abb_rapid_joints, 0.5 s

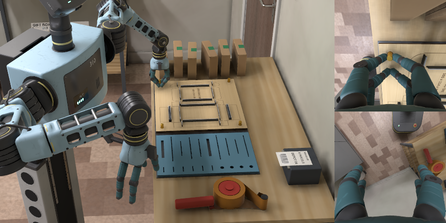R joints 117 60 -102 108 -73 97 138, 437 -254 1168, 0 0 -100, 0 100 0, 112, tips 19 -66 131, 19 66 131, -19 66 131, -19 -66 131. L joints 85 125 -133 77 -73 45 -28, 28 672 837, 0 0 -100, 88 47 0, 7, tips 19 10 131, 19 -12 131, -19 -5 130, -19 6 130. Torso joints 785. Base. Camera 937 -1082 2056, -37 73 -57, 90 44 -2
T_ROB_R: MoveAbsJ [117.5,60.1,-101.8,108.4,-73.3,97.3,137.9], vmax, fine, tool0;
T_ROB_R: g_MoveTo 111.7;
T_ROB_R: Set_thumb [18.6,-65.8,131.2];
T_ROB_R: Set_index [18.6,65.7,131.2];
T_ROB_R: Set_middle [-18.6,65.7,131.2];
T_ROB_R: Set_ring [-18.6,-65.7,131.2];
T_ROB_L: MoveAbsJ [85.3,125.2,-133.4,77.0,-72.8,45.3,-28.4], vmax, fine, tool0;
T_ROB_L: g_MoveTo 6.6;
T_ROB_L: Set_thumb [18.6,10.4,131.1];
T_ROB_L: Set_index [18.6,-12.3,130.9];
T_ROB_L: Set_middle [-18.6,-5.1,130.2];
T_ROB_L: Set_ring [-18.6,6.1,130.0];
Set_torso [784.9];
Set_base [0.0,0.0,0.0];

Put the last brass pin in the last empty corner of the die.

T_ROB_L: MoveAbsJ [86.3,124.7,-134.8,76.2,-72.5,44.7,-28.6], vmax, fine, tool0;
T_ROB_L: g_MoveTo 14.1;
T_ROB_L: Set_thumb [18.6,15.2,131.2];
T_ROB_L: Set_index [18.6,-16.9,131.0];
T_ROB_L: Set_middle [-18.6,-9.5,130.3];
T_ROB_L: Set_ring [-18.6,11.1,130.2];
Set_base [-0.1,0.0,0.0];
